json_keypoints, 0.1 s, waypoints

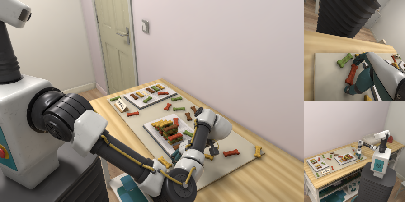R 349 -394 23, 0 0 -100, -29 96 0, 78, tips 15 0 124, 24 94 125, 7 93 125, -10 40 66, -22 39 60. Base. Camera -301 -613 734, 75 43 -51, 47 -88 -5
{"arm": {"points": [349.3, -394.2, 142.7, 363.7, -440.7, 22.5, 334.9, -346.6, 22.9], "thumb": [14.8, -0.1, 124.2], "index": [24.0, 93.5, 125.4], "middle": [6.7, 93.1, 124.6], "ring": [-9.6, 39.9, 65.7], "little": [-21.5, 38.6, 59.5]}, "base": [0.0, 0.0, 0.000]}

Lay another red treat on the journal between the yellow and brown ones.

{"arm": {"points": [348.3, -393.8, 138.5, 362.4, -441.5, 18.7, 334.5, -346.8, 18.4], "thumb": [14.9, -0.1, 124.3], "index": [23.9, 93.8, 125.4], "middle": [6.5, 93.9, 125.2], "ring": [-9.7, 40.0, 65.9], "little": [-21.3, 38.7, 58.7]}, "base": [-0.3, -0.3, 0.000]}
